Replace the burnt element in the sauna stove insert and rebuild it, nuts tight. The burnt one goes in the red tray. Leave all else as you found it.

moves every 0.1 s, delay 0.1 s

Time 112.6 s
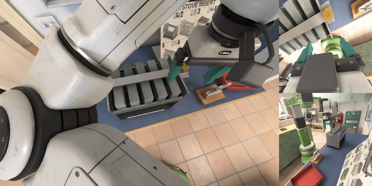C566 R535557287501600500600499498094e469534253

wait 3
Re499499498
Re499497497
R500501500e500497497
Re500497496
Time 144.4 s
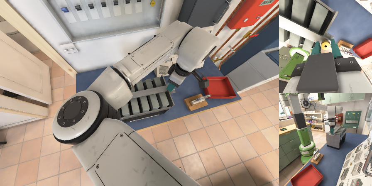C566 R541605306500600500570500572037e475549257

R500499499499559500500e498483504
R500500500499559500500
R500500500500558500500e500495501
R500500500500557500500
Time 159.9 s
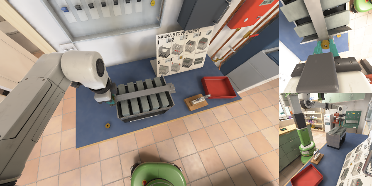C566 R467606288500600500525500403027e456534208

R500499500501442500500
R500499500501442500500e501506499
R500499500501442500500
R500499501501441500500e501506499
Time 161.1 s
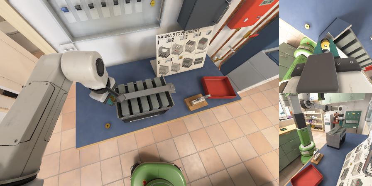C566 R467606288501600500528500596027e458543207

R498499500500441501500e502509500
R498499500500441501500
R499499500500443501500e502508499
R499499499500451501500
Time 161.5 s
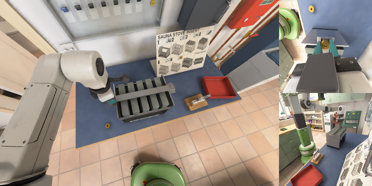C566 R467606288501600500445500583027e459547206

R499499499500461501510
R499499499500474501500
R499499499500484501500
Re499497498
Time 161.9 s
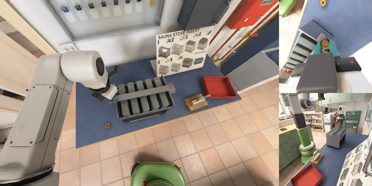C566 R467606288501600500411500546027e460551207

R499499499500498500500
hold
hold
hold
hold
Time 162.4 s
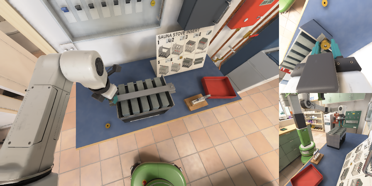C566 R467606288501600500409500542037e460551206

R500500500500516500500
R500500500500533500500
R500499500500546500500e497489500
R500499500500555500500
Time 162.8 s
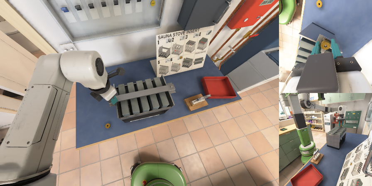C566 R467606288500600500427500569037e459550206

R500500500500559500500e497488500
R500500500500559500500
R500499499500559500500e498490501
R501499500500559500500
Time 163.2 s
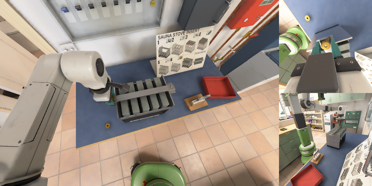C566 R467606288500600500505500600037e458545206

R500500500500559500500e498490502
R500500500499559500500
R500499500499559500500e498490502
R500500500500559500500
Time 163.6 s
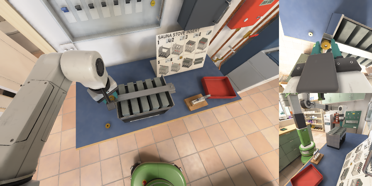C566 R467606288500600500581500559037e457541207

R500500500500559499500e499492501
R501499500500560500500
R500499500500560500500e499492502
R500500499500559500500
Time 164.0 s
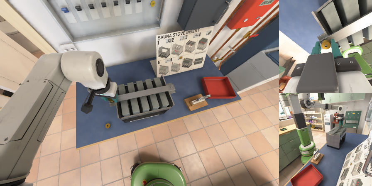C566 R467606288500600500597500475037e457538207

R500500500500559500500e499493501
R501500500500559500500
R500499500500559500500
R500499500500559500500e499492500
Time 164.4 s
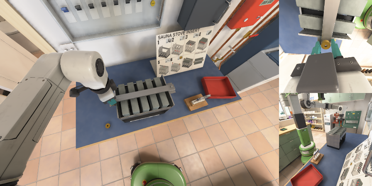C566 R467606288500600500542500409037e456535208

R500500500500559500500
R500500500500559500500
R500500499500559500500e500496502
R500499499500558500500
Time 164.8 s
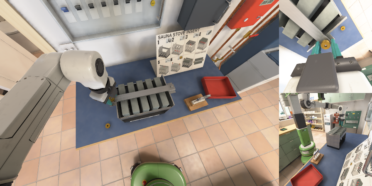C566 R467606288500600500457500410037e456533208

R500499500500550500500
R500500500500539500484e500498502
R500500500500526500500
R500500500500515500500
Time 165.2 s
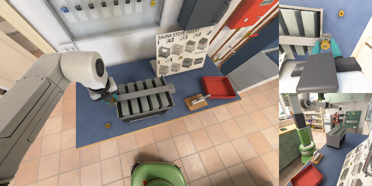C566 R467606288500600500410500457037e456531208

R501499500500507500500
hold
hold
R500500500500500500500
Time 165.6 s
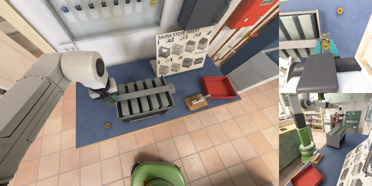C566 R467606288500600500406500466027e456531208

hold
R500500500500500500492
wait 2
R500500500500484500500
R500500500500467500500e500500500
R500500500500453500500
R500500500500445500500
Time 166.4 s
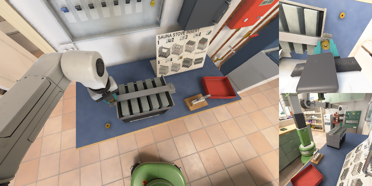C566 R467606288500600500422500437027e456531208

R500500500500442500500e500503498
R500500500500441500500
R500500500500441500500
R500500500500441501500e500503498
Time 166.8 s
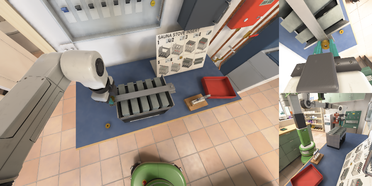C566 R467606288501600500497500400027e456533208

R500500500500441501500
R500500500500440501500
R500500500500440501500e501506499
R500500500500441501500
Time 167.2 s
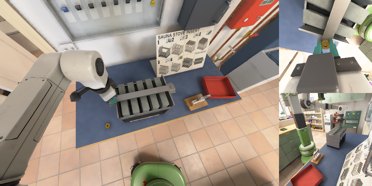C566 R467605288500600500576500435027e456536207

R499500500500441501500e500503498
R500500500501441501500
R500500500501441501500
R500500500500441501500e501506499
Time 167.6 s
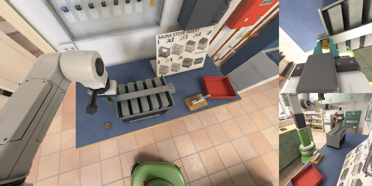C566 R467605288500600500599500517027e457538207

R499500500500441500500
R499500500500441500500e501506499
R499500500500440501500
R500500500500440501500
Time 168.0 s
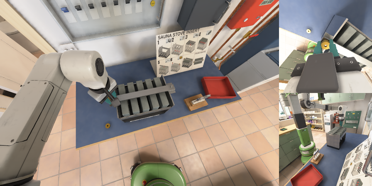C566 R467605288500600500550500587027e457541207

R500500500500441500500e502509499
R499500500500441500500
R499500500500441501500
R499500500500442501500e502509499
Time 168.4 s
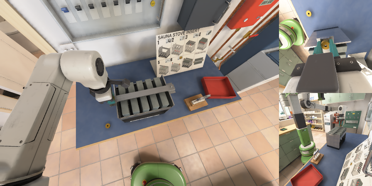C566 R467606288500600500465500594027e458546207

R500500500500450500500
R499500500500461500510
R499500500500474501500
R499500500500484501500
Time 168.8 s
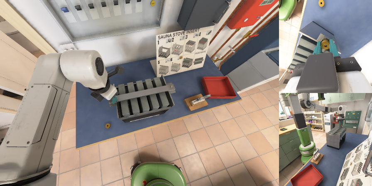C566 R467605288501600500414501551027e459550206

R499500500500492500500
hold
hold
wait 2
R501499499500516500500e498493499
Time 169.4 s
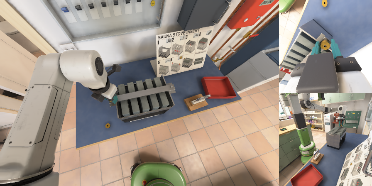C566 R466605288500600500409500542037e460551207

R501499499500533500500
R500500500500546500500
R500500501500555500500e497489500
R500499500500559500500
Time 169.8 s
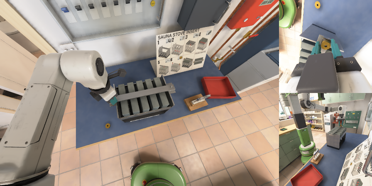C566 R467606288500600500434500575037e459549206

R500499499500559500500e497488500
R500500499500559500500
R500500500500559500500e498489501
R500500500499559500500
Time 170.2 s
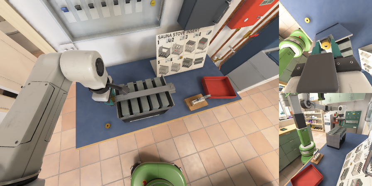C566 R467605288500600500516500599037e458543206

R500499500499559500500
R501500500500559499500e498490500
R500500500500559499500
R500499500500559500500
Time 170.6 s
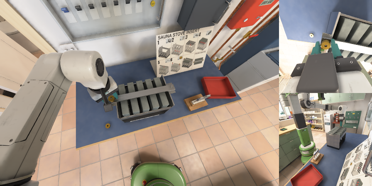C566 R467606288500600500586500550037e457539207

R500499500500560500500e499493501
R500500500500560500500
R500500500500559500500
R501500500500559500500e499493501
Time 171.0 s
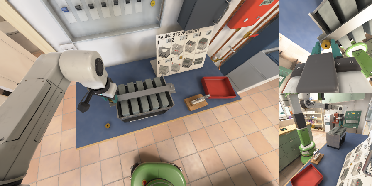C566 R466605288500600500593500465037e457536207

R501499500500559500500
R500499500500559500500
R500500500500559500500e499493500
R500500500500559500500
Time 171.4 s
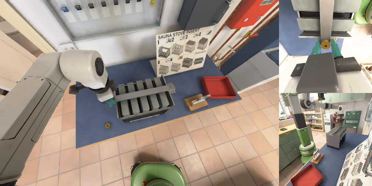C566 R467605288500600500532500405037e456534208

R500499500500559500500
R500499500500559500500e500496501
R500500499500558500500
R500500499500549500500e500496501
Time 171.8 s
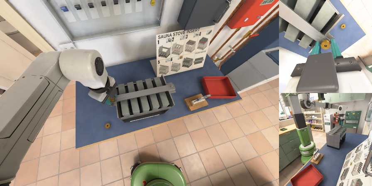C566 R467605288500600500447500415037e456532208

R500500499500539500484
R500499500500527500500
R500500500500516500500
R500500500500507500500
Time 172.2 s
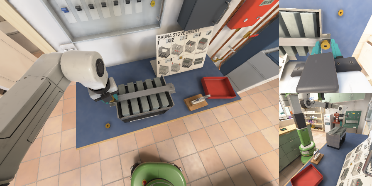C566 R467606288500600500409500460037e456531208

hold
hold
hold
hold
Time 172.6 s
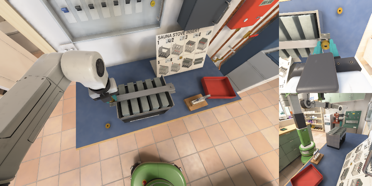C566 R467606288500600500406500465027e456531208

R500499500500500500492
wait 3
R500499500500484500500e500499501
R500499500500467500500
R500499500500454500500e500501500
R500499500500445500500
